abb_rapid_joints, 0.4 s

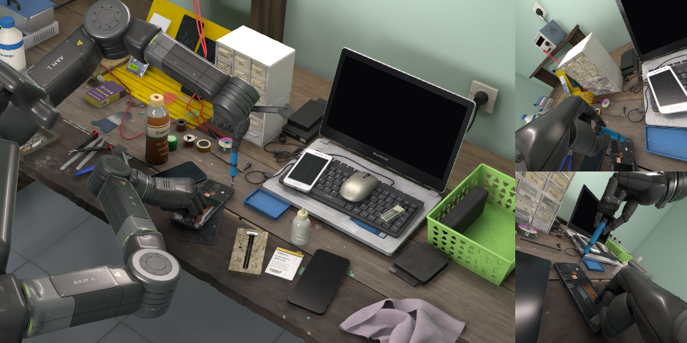R joints 89 -19 -94 87 14 -102 101, 486 226 19, 42 7 -91, 91 -2 42, 0, tips 21 44 80, 17 48 125, 6 44 75, -10 40 66, -22 39 60. L joints -43 147 57 87 86 -104 121, 582 310 139, -5 5 -100, -17 -98 -4, 3, tips 16 -34 124, 16 -58 126, 7 -45 62, -10 -43 56, -22 -42 51. Torso joints 130. Camera 329 -1141 1264, 16 76 -63, 99 -15 7
T_ROB_R: MoveAbsJ [89.2,-18.7,-93.8,87.2,14.2,-101.8,100.7], vmax, fine, tool0;
T_ROB_R: g_MoveTo 0.0;
T_ROB_R: Set_thumb [20.9,44.1,80.2];
T_ROB_R: Set_index [17.1,48.0,124.6];
T_ROB_R: Set_middle [6.2,43.7,74.6];
T_ROB_R: Set_ring [-9.9,40.1,66.3];
T_ROB_R: Set_little [-22.5,38.7,59.9];
T_ROB_L: MoveAbsJ [-43.1,146.5,57.3,87.1,86.1,-103.7,121.2], vmax, fine, tool0;
T_ROB_L: g_MoveTo 3.0;
T_ROB_L: Set_thumb [15.7,-33.5,124.2];
T_ROB_L: Set_index [15.8,-57.8,125.7];
T_ROB_L: Set_middle [6.5,-45.3,62.4];
T_ROB_L: Set_ring [-10.4,-43.4,55.6];
T_ROB_L: Set_little [-22.1,-42.1,50.7];
Set_torso [129.7];

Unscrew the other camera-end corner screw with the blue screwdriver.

T_ROB_R: MoveAbsJ [89.2,-18.7,-93.7,87.2,14.2,-101.8,100.7], vmax, fine, tool0;
T_ROB_R: Set_thumb [20.9,44.2,80.3];
T_ROB_R: Set_index [16.6,47.9,124.6];
T_ROB_R: Set_middle [6.2,43.7,74.5];
T_ROB_R: Set_ring [-9.7,39.8,66.3];
T_ROB_R: Set_little [-22.4,38.7,59.8];
T_ROB_L: MoveAbsJ [-42.8,146.5,57.3,87.0,86.3,-103.9,120.9], vmax, fine, tool0;
T_ROB_L: g_MoveTo 0.0;
T_ROB_L: Set_thumb [17.7,-46.6,120.2];
T_ROB_L: Set_index [18.2,-43.7,120.4];
T_ROB_L: Set_middle [6.5,-44.6,63.2];
T_ROB_L: Set_ring [-10.6,-43.6,55.4];
T_ROB_L: Set_little [-21.7,-42.1,50.7];
